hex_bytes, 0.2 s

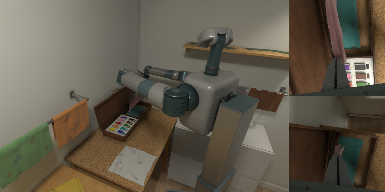R -18 710 1522, -29 95 11, 87 30 -38, 2. L -94 708 1344, -28 95 11, 88 30 -38, 2. Base. Camera 910, 2 44 90, 100 -4 0

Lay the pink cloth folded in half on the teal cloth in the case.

8877798358107FF7F7FC08837738298158167F4FBD800800800
